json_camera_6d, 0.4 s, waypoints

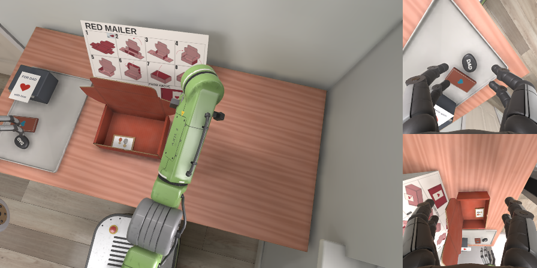R -55 -39 794, -22 23 95, -20 94 -28, 126, tips 18 -75 147, 18 74 147, -18 74 147, -18 -74 147. L -675 7 912, -1 29 96, -86 48 -15, 80, tips 18 48 147, 18 -48 147, -18 -48 147, -18 48 147. Base. Camera 981, 1 -29 -96
{"right": {"position": [-0.055, -0.039, 0.794], "rotation": [0.953, 0.254, 0.164, -0.202, 0.939, -0.278], "gripper": 0.126, "thumb": [0.018, -0.075, 0.147], "index": [0.018, 0.074, 0.147], "middle": [-0.018, 0.074, 0.147], "ring": [-0.018, -0.074, 0.147]}, "left": {"position": [-0.675, 0.007, 0.912], "rotation": [0.502, 0.829, -0.245, -0.865, 0.479, -0.152], "gripper": 0.080, "thumb": [0.018, 0.048, 0.147], "index": [0.018, -0.048, 0.147], "middle": [-0.018, -0.048, 0.147], "ring": [-0.018, 0.048, 0.147]}, "base": [0.000, 0.000, 0.000]}

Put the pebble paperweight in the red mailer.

{"right": {"position": [-0.055, -0.039, 0.794], "rotation": [0.953, 0.254, 0.164, -0.202, 0.939, -0.278], "gripper": 0.126, "thumb": [0.018, -0.075, 0.147], "index": [0.018, 0.074, 0.147], "middle": [-0.018, 0.074, 0.147], "ring": [-0.018, -0.074, 0.147]}, "left": {"position": [-0.674, 0.017, 0.949], "rotation": [0.495, 0.833, -0.249, -0.869, 0.471, -0.151], "gripper": 0.070, "thumb": [0.018, 0.043, 0.147], "index": [0.018, -0.042, 0.147], "middle": [-0.018, -0.043, 0.147], "ring": [-0.018, 0.041, 0.147]}, "base": [0.000, 0.000, 0.000]}
